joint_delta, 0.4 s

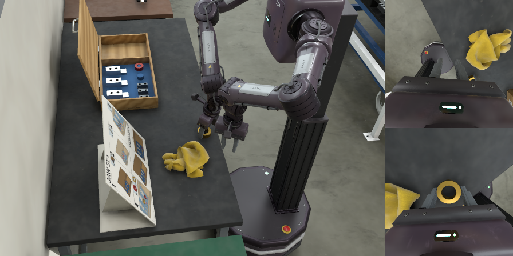R joints 67 -7 -122 74 -62 -23 34, 360 41 17, 13 -11 -98, -64 -77 0, 57. L joints 89 66 -124 125 -61 -19 25, 314 262 146, 0 0 -100, 87 -50 0, 32. Torso joints 928. Base. Camera 678 1366 1348, -14 -70 -70, -99 15 5

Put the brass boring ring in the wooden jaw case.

R515508513527482498514490 L500500500500500500500500 B500500500
